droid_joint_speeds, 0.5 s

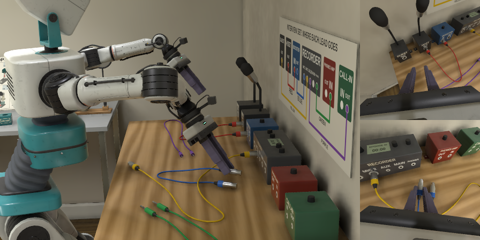R joints 107 56 -122 120 -124 86 119, 484 -368 40, 38 -45 -81, -77 -63 0, 19. L joints 86 41 -74 70 -86 63 -17, 684 189 154, 46 -45 -76, -70 -72 1, 29. Torso joints 282. Base. Camera -215 -1595 598, 39 88 -27, 91 -42 -4

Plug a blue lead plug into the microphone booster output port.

[0.05, -0.50, 0.19, -0.27, 0.26, -0.01, -0.14, 1.00, 0.00, 0.00, 0.00, 0.00, 0.00, 0.00, 0.00, 0.78, 0.002, 0.000, 0.000, 0.000]
